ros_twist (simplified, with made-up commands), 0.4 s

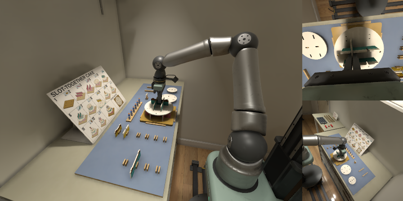R 406 -292 97, 0 0 -100, 3 100 0, 3. Base. Camera 275 419 518, 22 -84 -50, -97 -23 -3

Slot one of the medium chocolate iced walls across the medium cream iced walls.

twist: {linear: {x: 0.001, y: -0.001, z: 0.000}, angular: {x: 0.00, y: 0.00, z: 0.00}}
gripper: {position: 0.018}
cmd_vel: {linear: {x: 0.000, y: 0.000}, angular: {z: 0.000}}
